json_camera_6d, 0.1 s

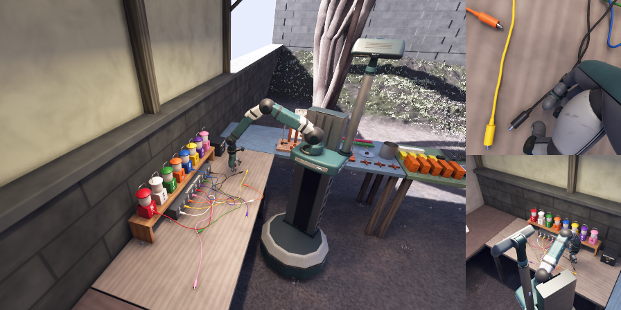R 41 93 1685, 52 47 71, -54 82 -15, 10, tips 17 29 107, 17 65 108, 7 44 74. Base. Camera 1752, 2 -86 -51
{"arm": {"position": [0.041, 0.093, 1.685], "rotation": [0.661, 0.308, -0.685, -0.544, 0.824, -0.154], "gripper": 0.010, "thumb": [0.017, 0.029, 0.107], "index": [0.017, 0.065, 0.108], "middle": [0.007, 0.044, 0.074]}, "base": [0.000, 0.000, 0.000]}

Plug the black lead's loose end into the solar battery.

{"arm": {"position": [0.037, 0.095, 1.683], "rotation": [0.829, 0.058, -0.556, -0.269, 0.913, -0.307], "gripper": 0.010, "thumb": [0.017, 0.029, 0.107], "index": [0.017, 0.065, 0.107], "middle": [0.007, 0.043, 0.073]}, "base": [0.000, 0.000, 0.000]}
